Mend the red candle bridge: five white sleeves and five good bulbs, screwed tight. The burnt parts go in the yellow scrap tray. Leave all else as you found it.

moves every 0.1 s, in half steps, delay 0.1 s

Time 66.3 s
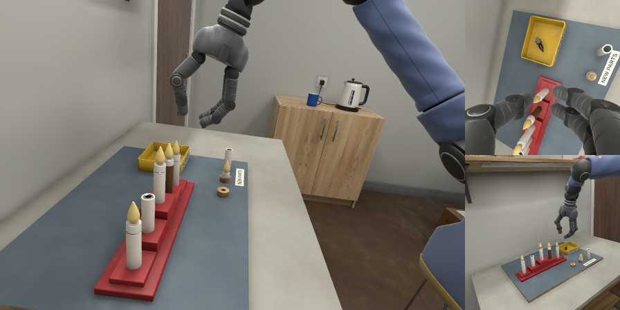C522 R487540391473596502596527503027t500474677i515524678m485524678e586451468

R497484442481574479500e474478418
R480494445485574478500e463490411
R466500446488576479500e454498400
R459508445491576480500e455500390
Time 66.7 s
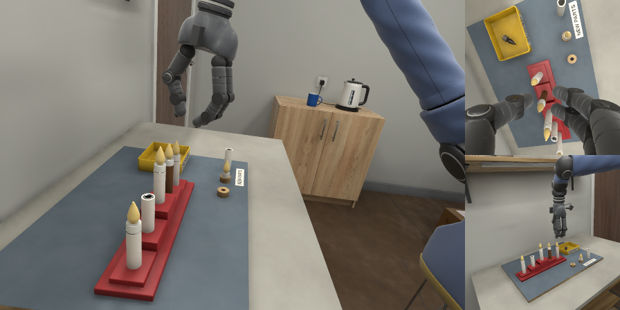C522 R483538379489599501584509447027t500474677i515524678m485524678e579448448

R459512450494570482500e452512396
R471522466497548488500e453526439
R486532483499524494500e464530481
R497522495
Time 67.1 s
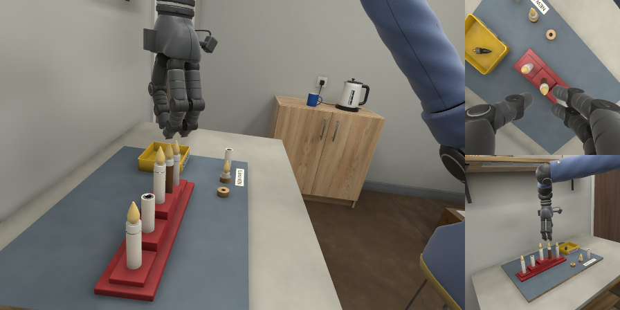C522 R476543372500600500560500420027t500474677i515524678m485524678e572450434

R502506496500502500500
hold
hold
R502514496
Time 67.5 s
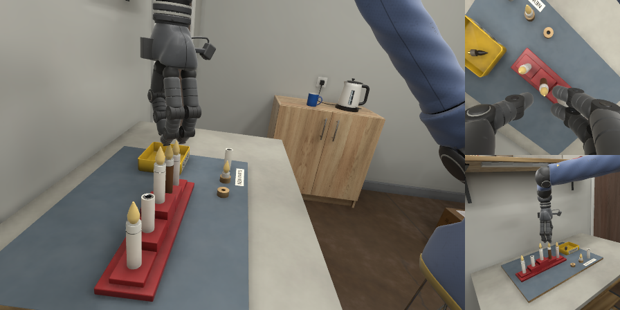C522 R476545371500600500558500418027t500474677i515524678m485524678e570452433

R502530496
R503542498
R503546498t500504500i500496500m500495500
R502540499t500502499i500498499m500497499
